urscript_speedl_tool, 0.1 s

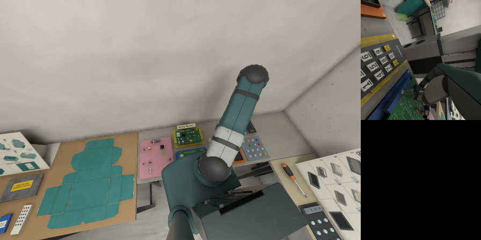R 174 829 224, -51 86 -6, 12 0 -99, 0, tips 15 36 125, 16 57 126, 6 43 74. Base. Camera 1684, 0 84 54, 100 0 0

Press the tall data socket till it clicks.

speedl(in_tool([0.000, 0.000, 0.000, 0.00, 0.00, 0.00]), a=5)
rq_move(255)
set_thumb([0.000, 0.036, -0.009])
set_index([0.005, -0.029, -0.009])
set_middle([0.000, 0.000, 0.000])
set_base([0.000, 0.000, 0.00])
